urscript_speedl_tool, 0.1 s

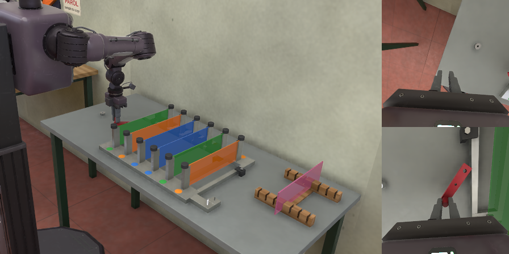R -299 822 1741, 0 100 1, 68 0 -73, 15. L -557 710 1926, 0 100 0, 88 0 -48, 16. Base. Camera 891, 2 44 90, 100 -6 0

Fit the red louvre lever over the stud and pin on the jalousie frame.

speedl(in_tool([0.005, 0.094, -0.196, 0.05, -0.01, 0.31]), a=5) # right
rq_move(254) # right
speedl(in_tool([0.000, 0.000, 0.000, 0.00, 0.00, 0.00]), a=5) # left
rq_move(218) # left
set_base([0.000, 0.000, 0.00])
